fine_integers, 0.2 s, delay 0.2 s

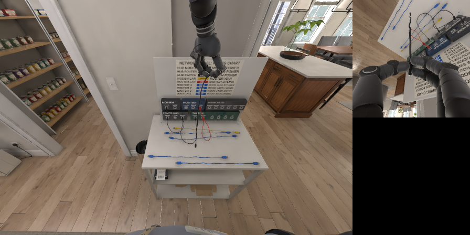R 680 -161 590, 23 -30 -92, 78 62 -1, 2, tips 0 -15 160, 15 7 161, -15 12 161. Base. Head 0 42. Camera 139 -5 812, 74 0 -67, 0 -100 0
68003,-16110,59049,12103,25049,-2501,196,0,-1495,15952,1517,718,16094,-1517,1185,16118,0,0,0,2,7343

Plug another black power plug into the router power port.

68967,-9973,59030,11004,25573,-2165,0,0,601,14454,1517,-968,14896,-1517,-718,14919,-1,-3,4,21,7326
